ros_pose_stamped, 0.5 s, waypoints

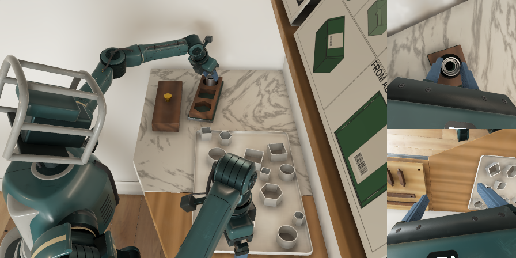R 370 -300 247, 0 0 -100, 0 100 0, 110. L 614 579 64, 43 26 -87, 53 -84 1, 41. Base. Camera 162 -763 986, 21 73 -65, 96 -27 0
right_pose: {position: {x: 0.3701, y: -0.3003, z: 0.2469}, orientation: {x: 0.000, y: 1.000, z: 0.000, w: 0.000}}
right_gripper: {position: 0.1100}
left_pose: {position: {x: 0.6144, y: 0.5786, z: 0.0640}, orientation: {x: -0.927, y: -0.270, z: -0.250, w: 0.069}}
left_gripper: {position: 0.0408}
base: {forward: 0.0000, left: 0.0000, turn_left: 0.000}

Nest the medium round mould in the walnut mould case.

right_pose: {position: {x: 0.3701, y: -0.3004, z: 0.2469}, orientation: {x: 0.000, y: 1.000, z: 0.000, w: 0.000}}
left_pose: {position: {x: 0.6144, y: 0.5784, z: 0.0524}, orientation: {x: -0.927, y: -0.270, z: -0.250, w: 0.069}}
left_gripper: {position: 0.0319}
